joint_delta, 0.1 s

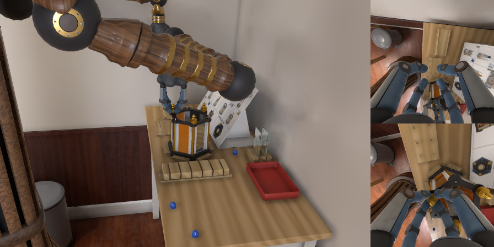R joints 18 67 -88 104 68 -98 166, 570 78 181, -1 0 -100, 14 -99 0, 19, tips 0 -20 179, 20 -1 179, 1 20 179, -19 0 179. L joints 59 94 -95 103 92 -84 -112, 678 347 300, 0 -1 -100, 92 40 0, 39, tips 0 29 179, 29 0 179, 0 -29 179, -29 0 178. Torso joints 405. Camera -123 -893 694, 55 71 -44, 80 -60 3

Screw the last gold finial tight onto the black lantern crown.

R499502498499503502475501t500499500i501500500m500501500r499500500 L500500500500500500500499t500500500i500500500m499500500r499500500
